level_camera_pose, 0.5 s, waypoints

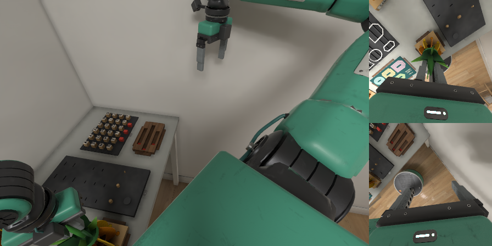R 92 252 546, 0 100 0, 67 0 74, 110. L -259 445 96, 0 100 1, 84 -1 54, 21. Base. Camera 655, 0 71 70, 100 0 0
R523563386500600500567500574110 L435611274500600501584499554021 B500500500

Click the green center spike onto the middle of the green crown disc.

R523563386500600499567500574110 L435605274500600501584499554022
